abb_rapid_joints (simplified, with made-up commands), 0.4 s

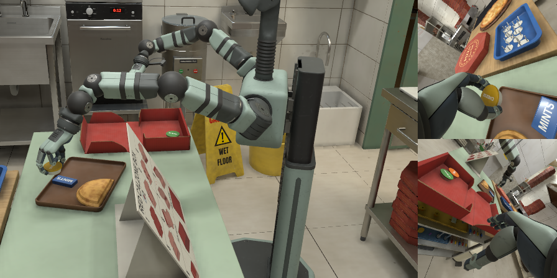R joints 128 23 2 67 -58 -51 -49, 568 -184 956, 4 20 -98, 15 97 21, 81, tips 12 -11 103, 18 89 104, 3 89 105, -11 90 102. L joints 125 25 20 46 59 -23 -13, 626 490 965, 1 -1 -100, -53 -85 0, 40, tips 13 -15 104, 20 -67 105, 5 -68 105, -9 -36 47. Torso joints 622. Base. Camera 42 1640 1674, 11 -89 -44, -99 -14 5
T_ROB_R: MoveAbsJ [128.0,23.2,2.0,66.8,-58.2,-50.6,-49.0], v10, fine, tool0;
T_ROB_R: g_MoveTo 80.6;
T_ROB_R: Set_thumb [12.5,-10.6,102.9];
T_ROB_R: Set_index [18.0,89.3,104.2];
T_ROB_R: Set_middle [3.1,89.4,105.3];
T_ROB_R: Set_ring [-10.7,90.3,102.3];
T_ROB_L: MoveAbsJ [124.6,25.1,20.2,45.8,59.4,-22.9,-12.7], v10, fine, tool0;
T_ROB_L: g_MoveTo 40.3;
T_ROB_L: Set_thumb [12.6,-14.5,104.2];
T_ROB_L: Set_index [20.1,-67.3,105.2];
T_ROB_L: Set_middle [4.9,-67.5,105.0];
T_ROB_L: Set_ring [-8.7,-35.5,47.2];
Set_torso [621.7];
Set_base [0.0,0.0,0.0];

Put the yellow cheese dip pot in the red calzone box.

T_ROB_R: MoveAbsJ [128.2,23.1,1.6,67.3,-58.3,-50.1,-49.4], v10, fine, tool0;
T_ROB_R: Set_thumb [12.5,-9.8,103.4];
T_ROB_R: Set_index [17.9,89.1,104.4];
T_ROB_R: Set_middle [3.2,89.4,105.2];
T_ROB_R: Set_ring [-10.6,89.4,102.3];
T_ROB_L: MoveAbsJ [132.4,31.9,28.3,63.8,62.0,-11.2,-13.9], v200, fine, tool0;
T_ROB_L: g_MoveTo 25.8;
T_ROB_L: Set_thumb [13.3,-26.1,103.0];
T_ROB_L: Set_index [19.7,-61.3,104.4];
T_ROB_L: Set_middle [4.9,-61.2,103.8];
T_ROB_L: Set_ring [-9.0,-35.8,47.3];
Set_torso [623.5];
Set_base [0.0,0.1,0.0];
